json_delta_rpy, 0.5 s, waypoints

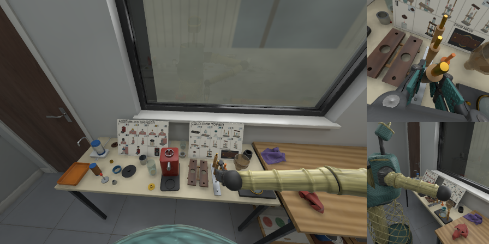R 608 -69 111, 59 17 -79, 27 -96 0, 21. Base. Camera 133 25 843, 76 23 -60, 29 -96 0

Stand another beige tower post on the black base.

{"arm": {"position": {"x": 8.5, "y": -52.5, "z": 25.2}, "rotation": {"roll": 0.0, "pitch": -0.1, "yaw": -2.6}, "grip": 0.10}}
